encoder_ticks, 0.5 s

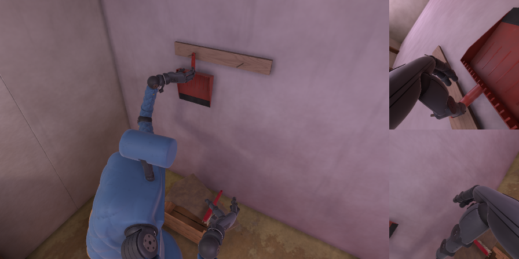R joints 60 54 -17 144 -99 56 -72, 477 -91 933, -14 98 -17, 96 9 -27, 96, tips 17 -13 122, 29 106 123, 6 107 125, -18 107 121. L joints -23 73 118 116 -105 70 99, 389 638 1180, 57 81 16, -82 57 5, 50, tips 17 -14 123, 27 -80 125, 6 -80 124, -16 -80 120. Torso joints 91. Camera 332 -645 1780, 6 77 -63, 100 -8 -1
2732,2667,1854,3684,917,2683,1233,96,17,-13,122,29,106,123,6,107,125,-18,107,121,1790,2881,3387,3370,848,2850,3180,50,17,-14,123,27,-80,125,6,-80,124,-16,-80,120,91

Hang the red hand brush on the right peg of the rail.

2732,2666,1854,3684,917,2683,1233,96,17,-13,122,29,106,124,6,107,125,-18,107,121,1800,2880,3404,3399,854,2882,3200,50,17,-14,123,27,-80,125,6,-80,124,-16,-80,120,91
